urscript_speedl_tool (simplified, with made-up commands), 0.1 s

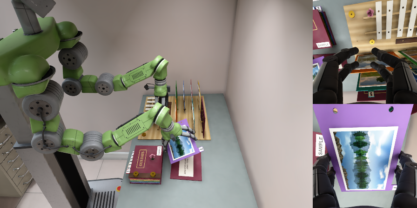R 58 768 765, 35 90 27, 92 -38 8, 126, tips 18 -76 144, 18 76 145, -18 76 145, -18 -77 145. L -18 720 991, 0 100 -2, 23 2 97, 27, tips 18 22 146, 18 -21 146, -18 -21 146, -18 21 146. Base. Camera 904, -4 57 82, 100 7 0

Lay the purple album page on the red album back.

right: speedl(in_tool([-0.005, -0.055, 0.067, 0.55, -0.42, 0.42]), a=5)
right: rq_move(10)
right: set_thumb([0.000, 0.000, 0.000])
right: set_index([0.000, 0.000, 0.000])
right: set_middle([0.000, 0.000, 0.000])
right: set_ring([0.000, 0.000, 0.000])
left: speedl(in_tool([0.103, 0.135, 0.148, -0.01, -0.01, -0.20]), a=5)
left: rq_move(201)
left: set_thumb([0.000, 0.000, 0.000])
left: set_index([0.000, 0.000, 0.000])
left: set_middle([0.000, 0.000, 0.000])
left: set_ring([0.000, 0.000, 0.000])
set_base([0.000, 0.000, 0.00])
